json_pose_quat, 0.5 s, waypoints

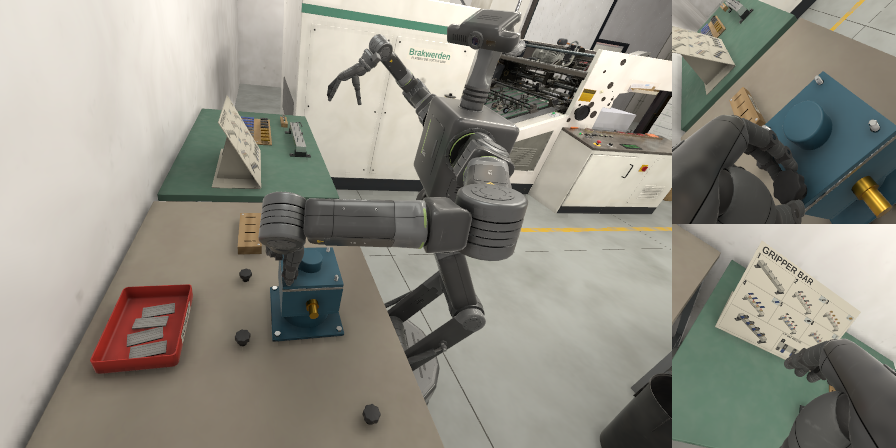R 332 -384 366, 0 0 -100, 100 0 0, 96, tips 15 -12 123, 21 106 124, 4 106 125, -13 107 122, -28 104 102. L 420 439 181, 1 0 -100, -9 100 0, 24, tips 15 -27 124, 24 -66 125, 5 -66 125, -10 -42 56, -22 -41 51. Base. Camera 373 945 641, -5 -84 -54, -99 -2 13
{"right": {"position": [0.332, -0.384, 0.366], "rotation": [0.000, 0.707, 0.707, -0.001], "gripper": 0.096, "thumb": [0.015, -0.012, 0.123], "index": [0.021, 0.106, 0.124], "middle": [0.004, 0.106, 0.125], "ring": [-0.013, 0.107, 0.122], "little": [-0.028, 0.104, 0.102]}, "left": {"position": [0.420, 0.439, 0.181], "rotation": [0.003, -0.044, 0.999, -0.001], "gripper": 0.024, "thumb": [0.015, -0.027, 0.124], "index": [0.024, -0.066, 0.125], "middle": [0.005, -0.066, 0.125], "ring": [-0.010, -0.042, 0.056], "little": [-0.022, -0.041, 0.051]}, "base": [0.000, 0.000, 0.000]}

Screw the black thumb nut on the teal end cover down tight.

{"right": {"position": [0.333, -0.385, 0.365]}, "left": {"rotation": [-0.001, 0.488, 0.873, -0.003], "gripper": 0.009, "thumb": [0.014, -0.038, 0.121], "index": [0.023, -0.060, 0.123], "middle": [0.005, -0.061, 0.123], "little": [-0.021, -0.041, 0.051]}}
